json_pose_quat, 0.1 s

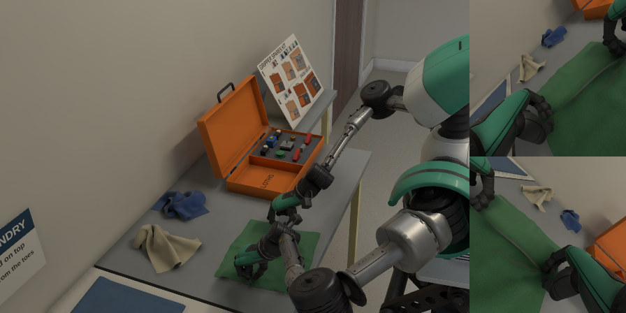R 477 -61 812, 0 0 -100, 99 13 0, 3, tips 16 42 120, 23 59 123, 6 61 123, -10 40 61, -21 39 55. L 479 161 813, 1 -1 -100, -99 13 -1, 3, tips 16 -42 120, 23 -60 123, 6 -61 123, -9 -40 61, -21 -40 55. Base. Camera 9 1129 1838, 39 -76 -51, -90 -43 -6
{"right": {"position": [0.477, -0.061, 0.812], "rotation": [0.002, 0.660, 0.751, 0.002], "gripper": 0.003, "thumb": [0.016, 0.042, 0.120], "index": [0.023, 0.059, 0.123], "middle": [0.006, 0.061, 0.123], "ring": [-0.010, 0.040, 0.061], "little": [-0.021, 0.039, 0.055]}, "left": {"position": [0.479, 0.161, 0.813], "rotation": [0.001, 0.659, -0.752, 0.005], "gripper": 0.003, "thumb": [0.016, -0.042, 0.120], "index": [0.023, -0.060, 0.123], "middle": [0.006, -0.061, 0.123], "ring": [-0.009, -0.040, 0.061], "little": [-0.021, -0.040, 0.055]}, "base": [0.000, 0.000, 0.000]}

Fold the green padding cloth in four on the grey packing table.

{"right": {"position": [0.476, -0.062, 0.810], "rotation": [0.001, 0.660, 0.751, -0.001], "gripper": 0.008, "thumb": [0.015, 0.037, 0.122], "index": [0.023, 0.059, 0.124], "middle": [0.006, 0.061, 0.124], "ring": [-0.010, 0.040, 0.058], "little": [-0.021, 0.039, 0.054]}, "left": {"position": [0.479, 0.161, 0.810], "rotation": [0.002, 0.659, -0.752, 0.003], "gripper": 0.007, "thumb": [0.015, -0.037, 0.122], "index": [0.023, -0.060, 0.124], "middle": [0.006, -0.061, 0.124], "ring": [-0.010, -0.040, 0.058], "little": [-0.021, -0.040, 0.054]}}
